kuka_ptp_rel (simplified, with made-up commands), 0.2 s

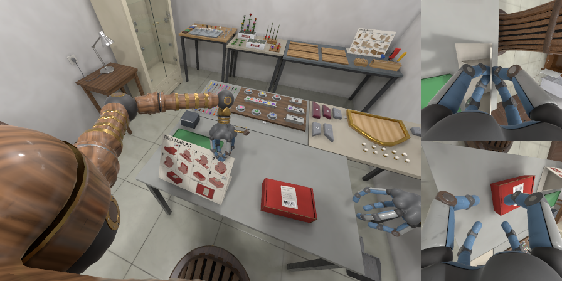R joints 87 72 -98 94 102 -84 -40, 536 -498 219, -7 50 -86, 72 62 31, 80, tips 0 -50 179, 50 0 179, 0 50 179, -50 0 179. L joints 43 76 -98 96 104 -92 101, 558 142 251, -49 -16 -86, -57 -68 45, 3, tips 0 11 178, 13 -1 178, 2 -12 178, -11 0 179. Torso joints 512. Base. Camera 109 25 932, 60 23 -77, 36 -93 0

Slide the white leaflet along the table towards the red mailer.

R: GRIP(80.1)
L: GRIP(6.5)
L: SET_thumb({thumb_x 0.0, thumb_y 5.7, thumb_z 1.6})
L: SET_index({index_x 6.0, index_y 0.5, index_z 1.8})
L: SET_middle({middle_x 0.9, middle_y -5.7, middle_z 1.6})
L: SET_ring({ring_x -7.4, ring_y 0.2, ring_z 1.7})
